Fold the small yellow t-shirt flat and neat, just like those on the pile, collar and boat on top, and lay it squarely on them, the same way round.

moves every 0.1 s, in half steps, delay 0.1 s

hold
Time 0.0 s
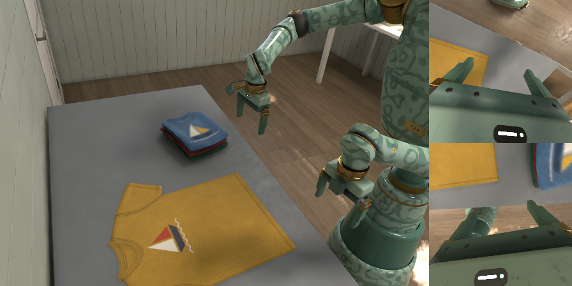C537 R539660489500600501447499585110e578591548 L588664401499600500553500415110e660624405

Le501500490
Le501498476
R502498500 Le503496470
R502498500 L502498500
hold
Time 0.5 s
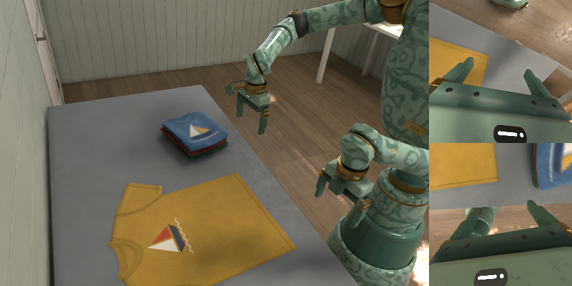C537 R539659489500600501447499585110e578591548 L588664401499600500553500415110e660623400

hold
hold
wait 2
B501500498
B503499494
B506498488
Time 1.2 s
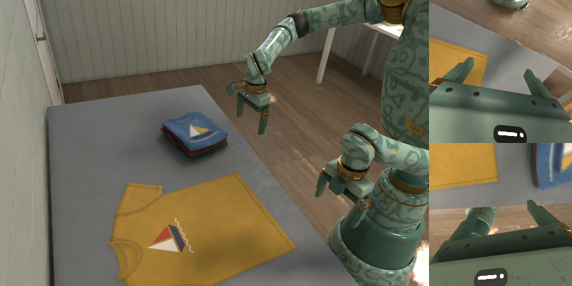C537 R539659490500600501447499585110e578591548 L588664401499600500553500415110e659623400

B509496481
B512495475
B515495470
B517494465
B519492461
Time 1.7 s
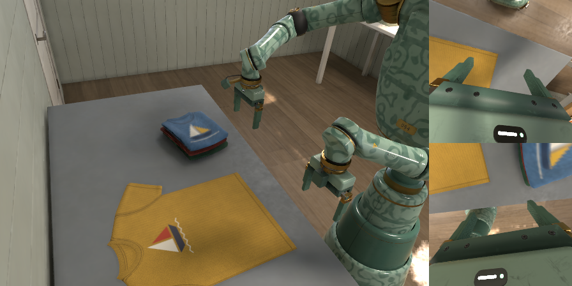C537 R535660499500600501454499589110e579591554 L578664407499600500547500411110e649623401

B522491455
B524491451
B526490448
B527489445
B528488442
